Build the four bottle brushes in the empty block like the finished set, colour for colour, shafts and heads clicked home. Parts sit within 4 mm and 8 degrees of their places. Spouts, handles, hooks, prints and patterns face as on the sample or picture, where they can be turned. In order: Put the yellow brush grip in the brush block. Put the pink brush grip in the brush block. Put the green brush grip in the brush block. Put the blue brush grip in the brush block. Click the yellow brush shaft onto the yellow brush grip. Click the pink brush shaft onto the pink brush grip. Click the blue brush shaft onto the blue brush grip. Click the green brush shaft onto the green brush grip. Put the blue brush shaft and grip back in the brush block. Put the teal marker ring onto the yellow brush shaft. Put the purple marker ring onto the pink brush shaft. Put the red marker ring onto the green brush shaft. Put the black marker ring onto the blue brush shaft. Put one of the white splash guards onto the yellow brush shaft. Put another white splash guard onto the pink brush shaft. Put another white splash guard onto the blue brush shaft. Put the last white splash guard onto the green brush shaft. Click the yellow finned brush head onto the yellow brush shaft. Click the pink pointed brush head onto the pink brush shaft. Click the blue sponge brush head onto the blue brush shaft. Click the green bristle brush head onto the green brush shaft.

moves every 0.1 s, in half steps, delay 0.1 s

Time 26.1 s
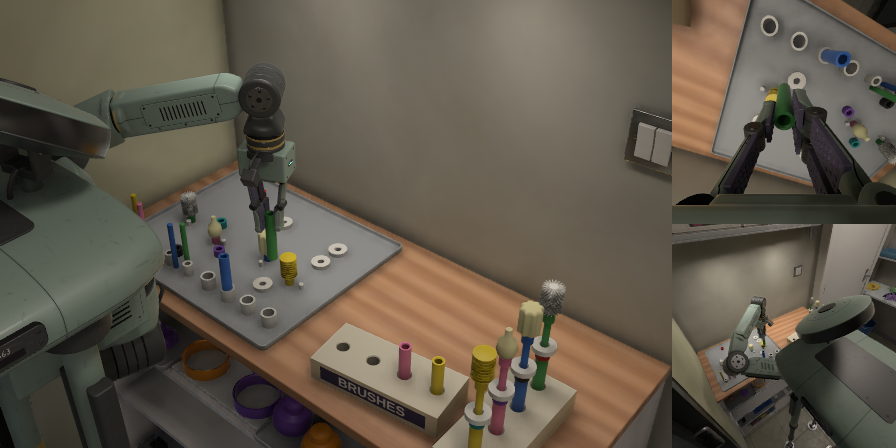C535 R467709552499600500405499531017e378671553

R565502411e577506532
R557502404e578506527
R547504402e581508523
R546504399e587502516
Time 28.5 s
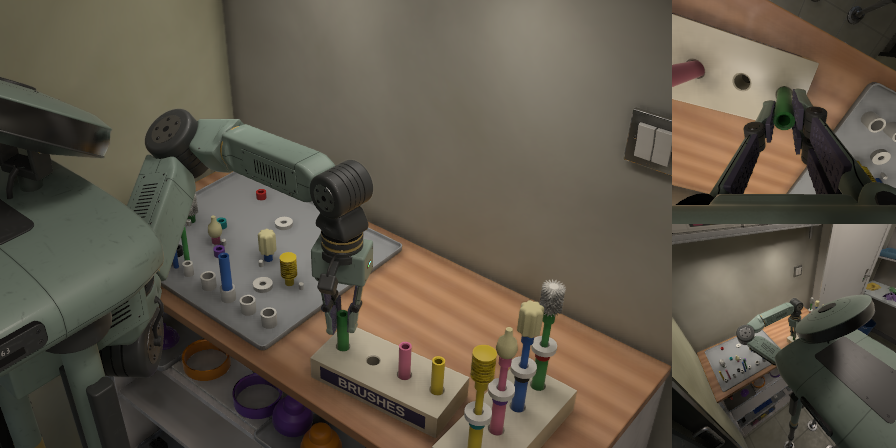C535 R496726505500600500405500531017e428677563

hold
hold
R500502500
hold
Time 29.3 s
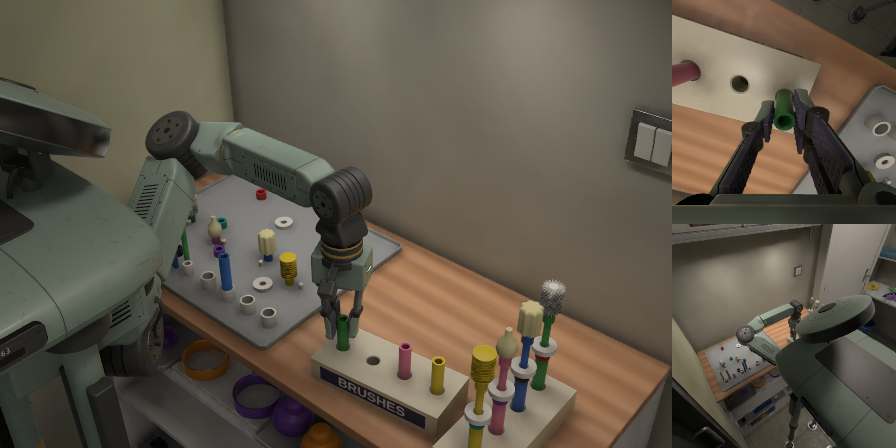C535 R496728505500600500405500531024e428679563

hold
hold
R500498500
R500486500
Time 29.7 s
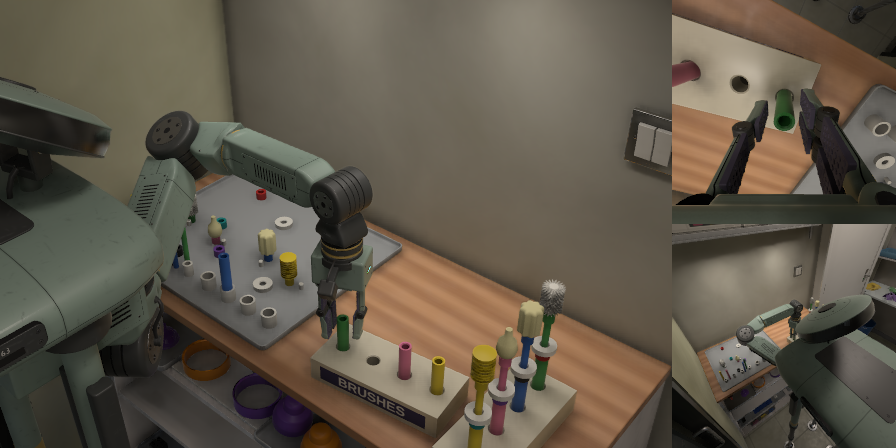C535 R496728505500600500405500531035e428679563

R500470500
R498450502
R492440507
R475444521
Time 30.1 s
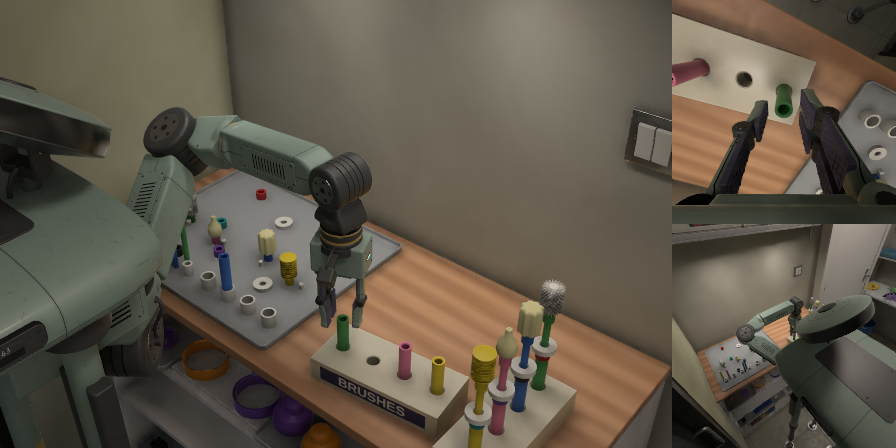C535 R496720505500600500405500531035e428676562

R453454537
R431474555
R417490566
R411504573502500502500e381526504
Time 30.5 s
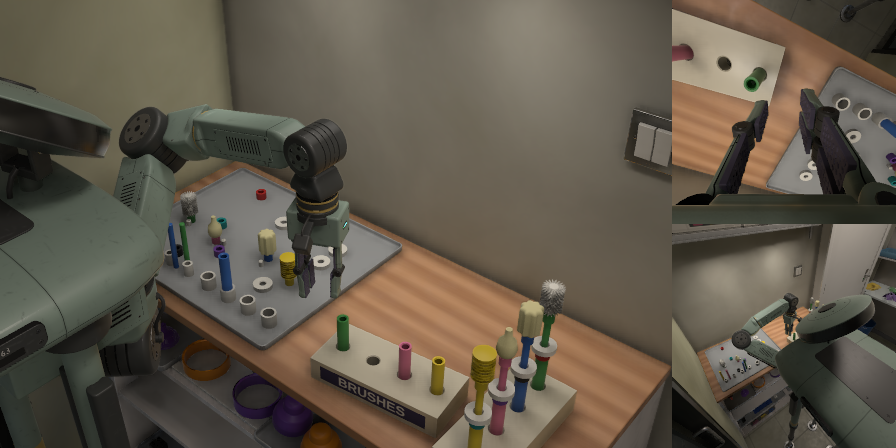C535 R485712514501600500405501531035e418677564

R412510571e368510487
R410512571e359502471
R410512571e361502459
R409512573e371506451
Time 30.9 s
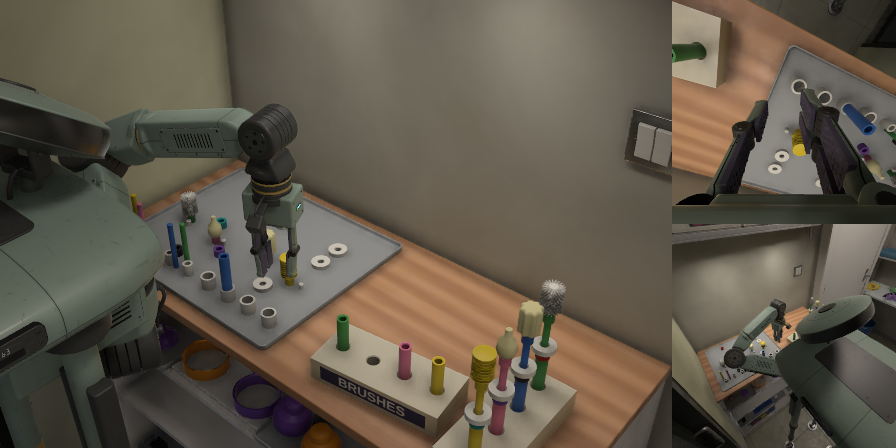C535 R467714529500600500405500531035e391681562

R412512571e379504442
R419512565e400506442
R431510555e418498442
R448508542e443502458
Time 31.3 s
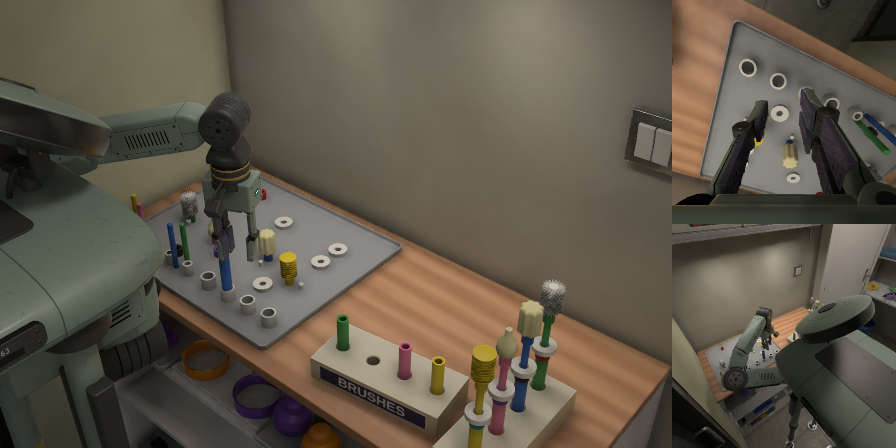C535 R450717543500600500405500531035e366682552

R465506530e468506477
R485504515
R495502505
hold
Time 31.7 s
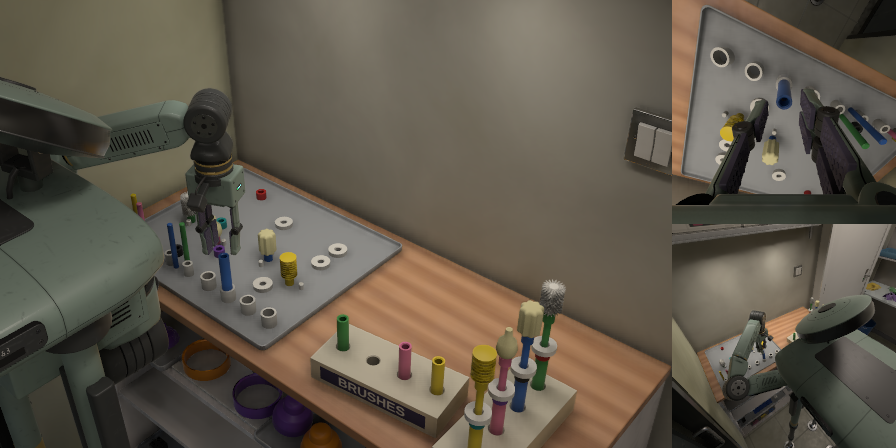C535 R444718549500600500405500531035e358684546

hold
R502510500
R502522500
R500538498e490498490
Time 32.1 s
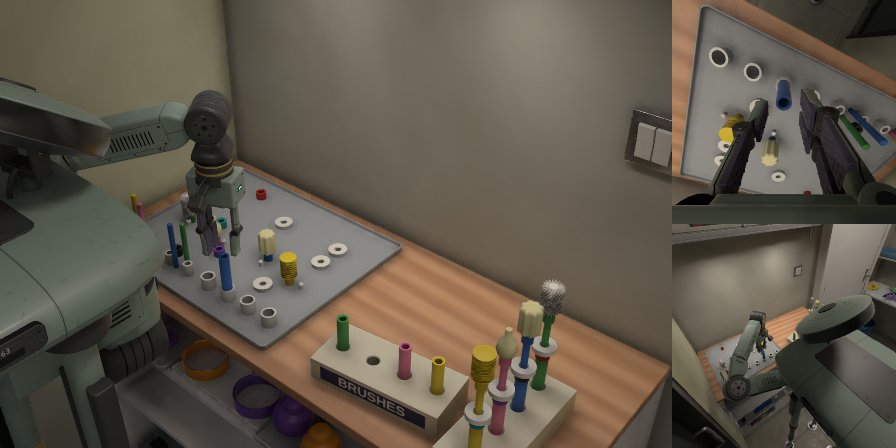C535 R444720548500600500405500531035e358685546

R500546500e484486480
R500540500e487492485
R500530500e493502494
hold
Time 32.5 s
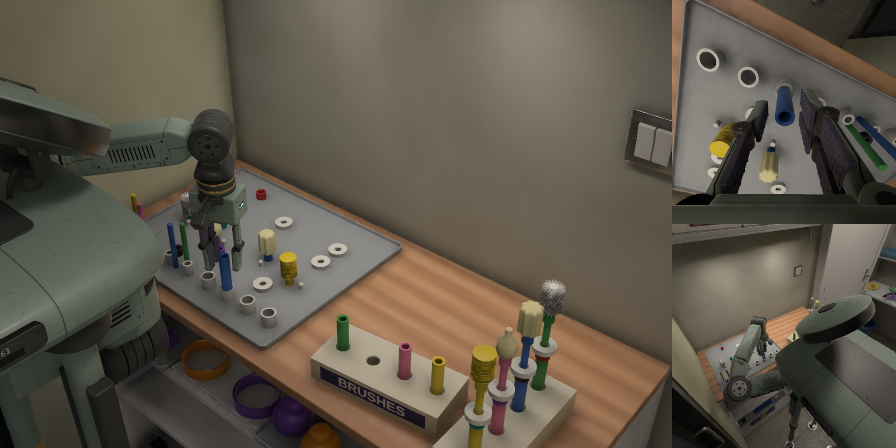C535 R444727548499600500405499531035e356683544

R500504500
hold
hold
R500500500500500500465
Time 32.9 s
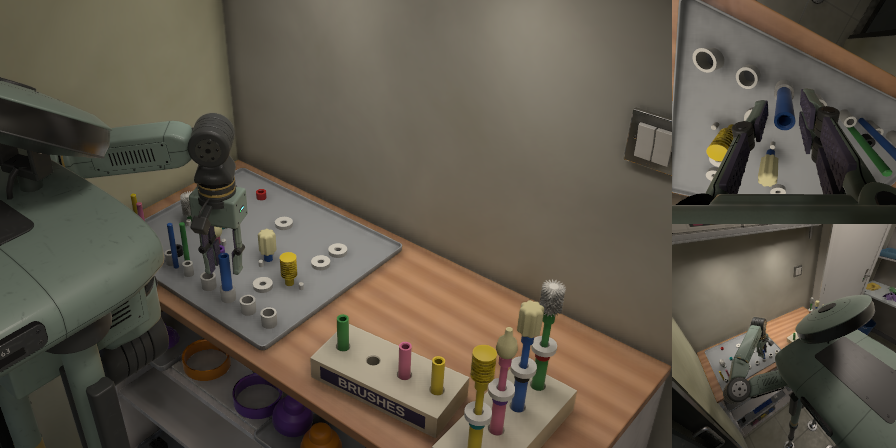C535 R444728548500600500405499531035e355683544

hold
hold
hold
hold
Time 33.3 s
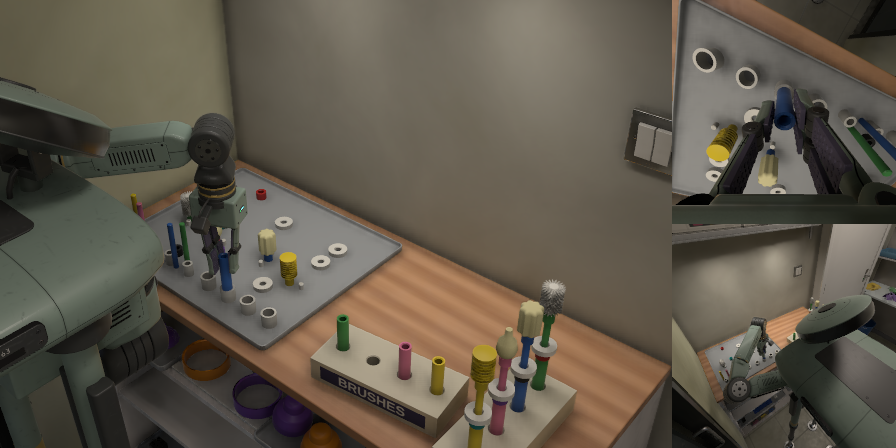C535 R444728548500600500405499531018e355683544

hold
hold
hold
R500492500
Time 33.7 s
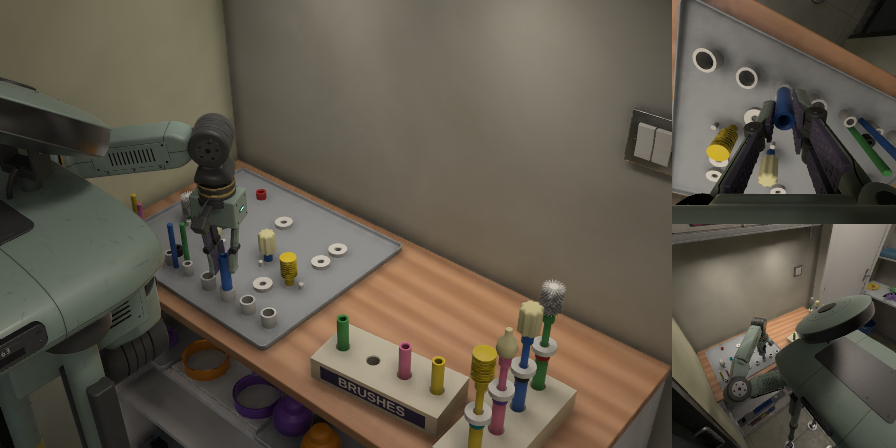C535 R444728548500600500405499531018e355684544

R500478500
R500464500
R500452500
R510450492
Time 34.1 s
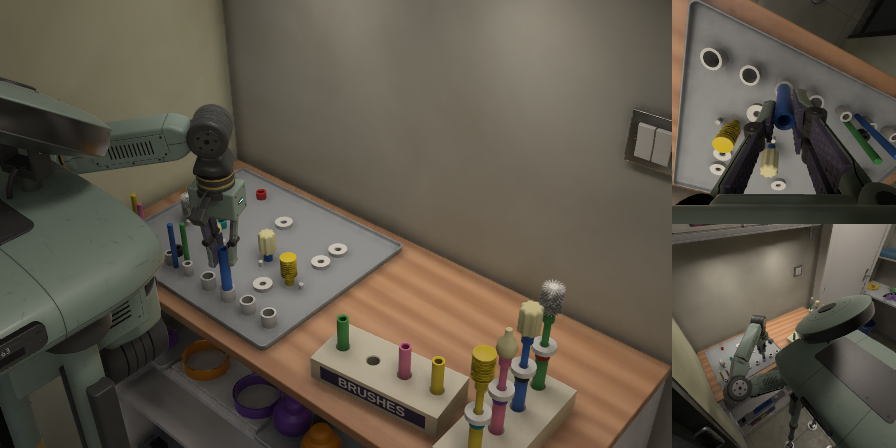C535 R444723548500600500405500531017e356682543

R525460477
R542474454
R557488430e556478534
R563494413e568478539
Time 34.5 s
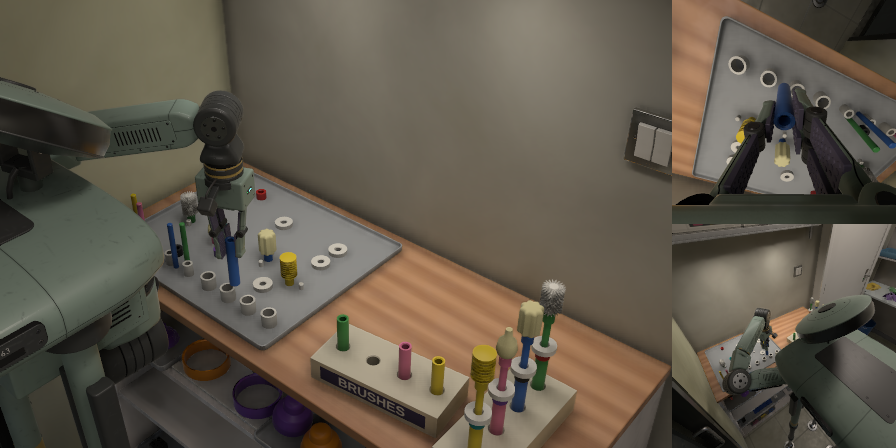C535 R450716542499600501405499531017e361676545

R563500405e577480541
R557500402e586482540
R557500402e604496550
R563500403e627506555
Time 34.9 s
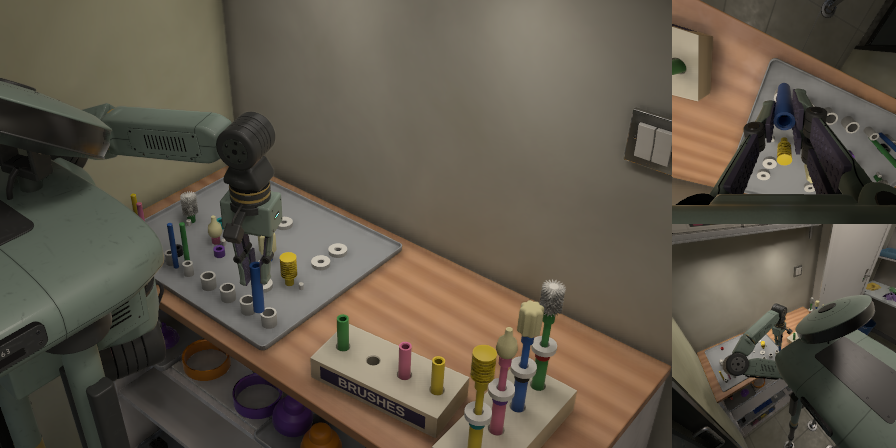C535 R462715522499600501405499531017e377671553

R569500406e644506546
R578498412e653500530
R587498424e658508519
R596500442e650514505
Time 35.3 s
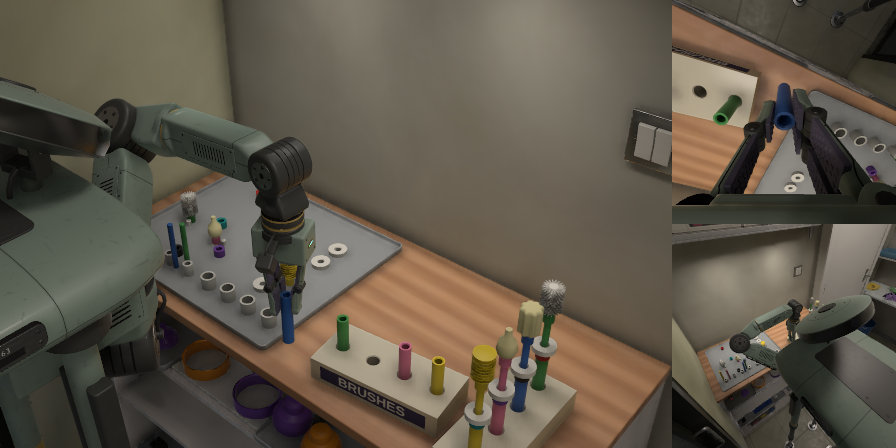C535 R477715503499600501405499531017e406671561

R606500461e628508492
R606500481e613518489
R601500497e592522489
R585502505
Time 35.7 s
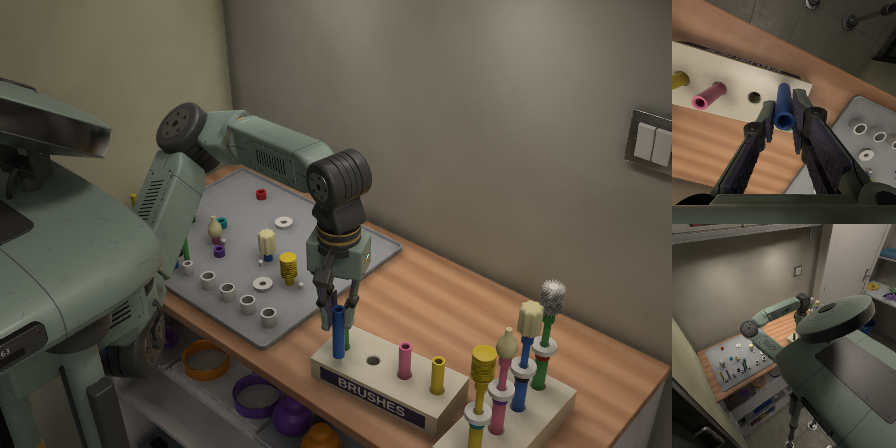C535 R497715495499600500405499531017e435673559

R561500511
R535500509
hold
hold
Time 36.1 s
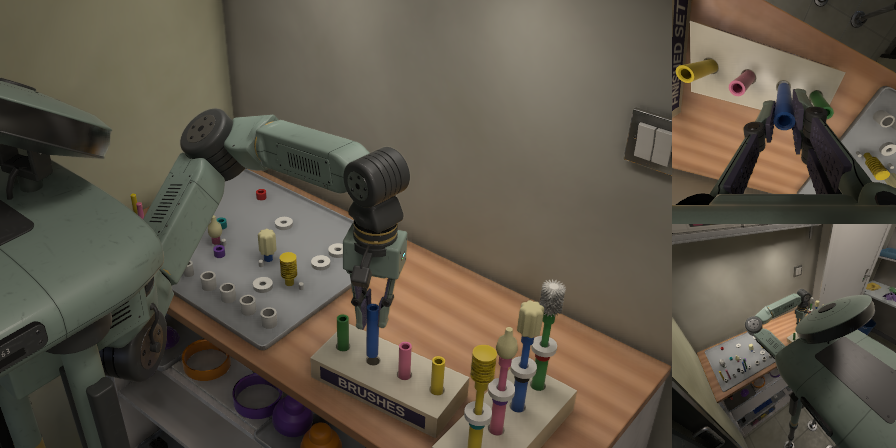C535 R508715496499600500405499531017e445674556

hold
hold
R500508502
R500514502
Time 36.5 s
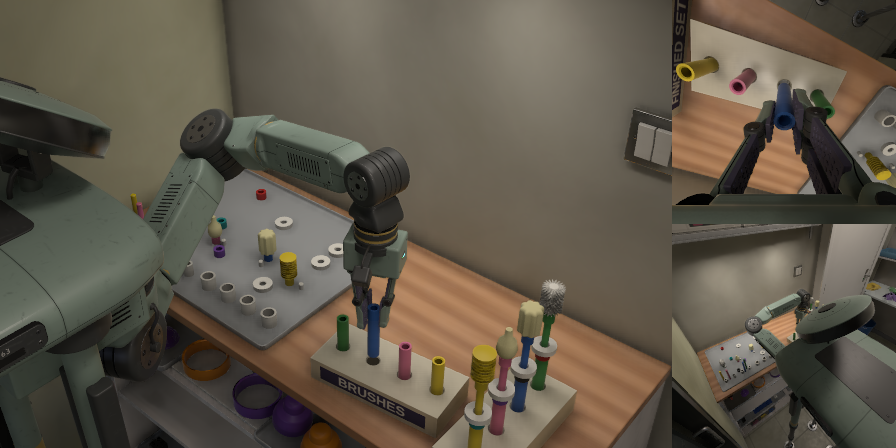C535 R508715496500600500405500531017e445674557

R500520502
R500520500
R500524500
R500524500
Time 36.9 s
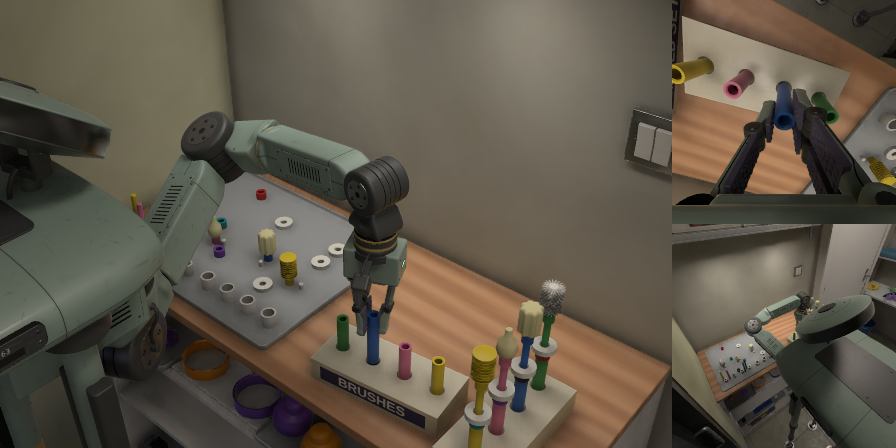C535 R508719497500600500405499531017e445676557

R500530500
R500534500
R500532500
R500522500
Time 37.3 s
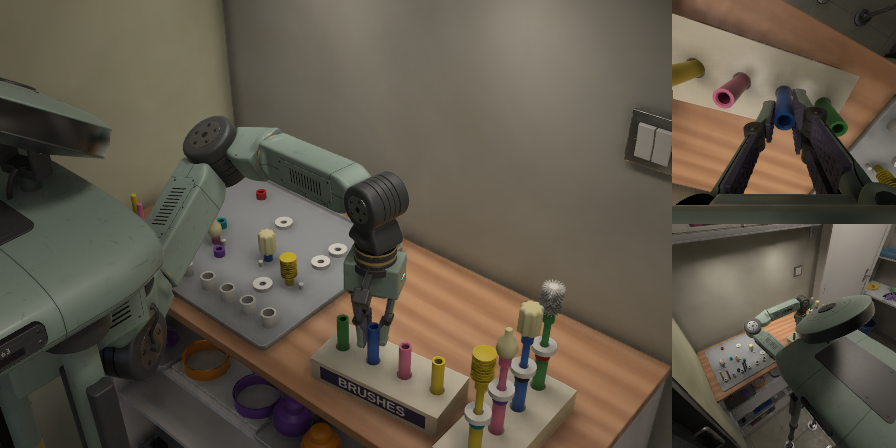C535 R508726497499600500405499531017e445679559

hold
hold
hold
R500502500500500500510
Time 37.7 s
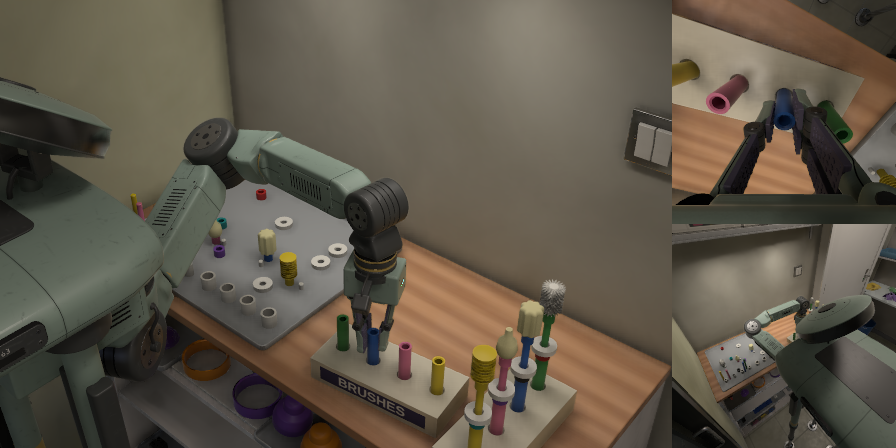C535 R508728497500600500405500531017e445680559

R500502500500500500508
hold
hold
R500490500
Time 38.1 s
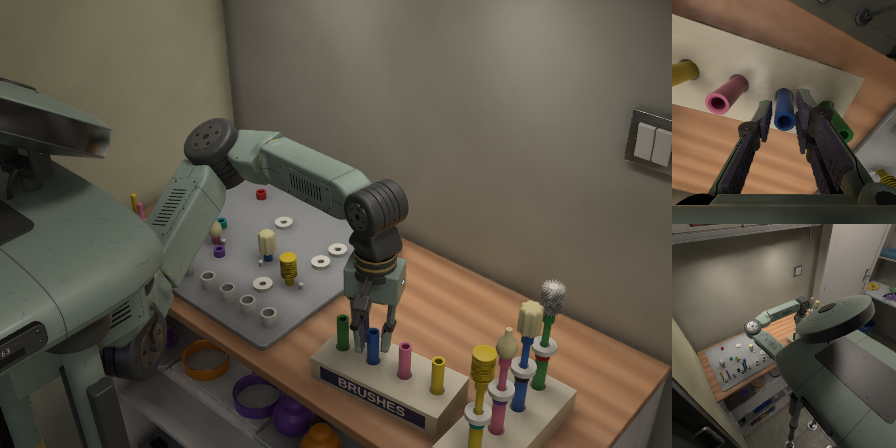C535 R508728497500600500405499531026e445680559

R500478500
R500460500
R500446500
R491446506
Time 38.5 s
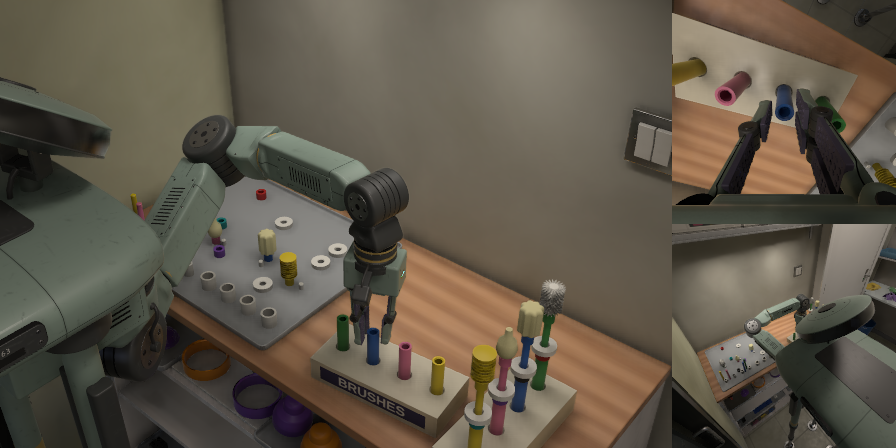C535 R508722497500600500405500531026e445678558

R475458521500498500500
R455474540500496500500
R432486559500494500500
R418496571500492500500
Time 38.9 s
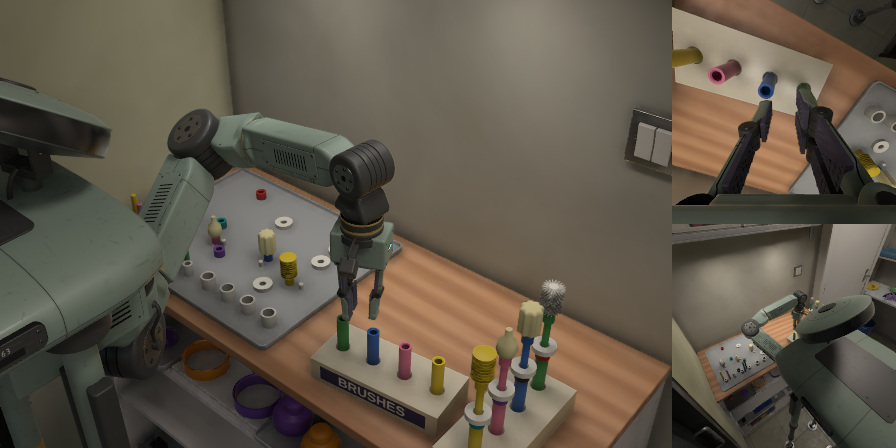C535 R502714502500600500404500529026e439676559

R413500576500490500500
R413502576500490502500e376514515
R410504577500488502500e365502499
R408502577500488502500e358496485
